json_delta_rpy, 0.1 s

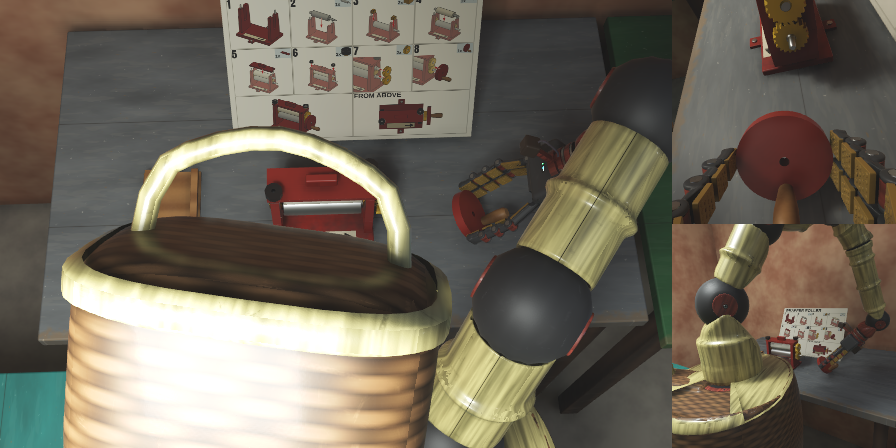R 413 -209 68, 7 69 -72, 95 -27 -17, 82. Base. Camera -95 162 1414, 37 -10 -92, -25 -97 0

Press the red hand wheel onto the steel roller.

{"arm": {"position": {"x": 5.2, "y": 7.7, "z": 0.0}, "rotation": {"roll": 3.5, "pitch": -1.8, "yaw": 0.0}, "grip": 0.55}}
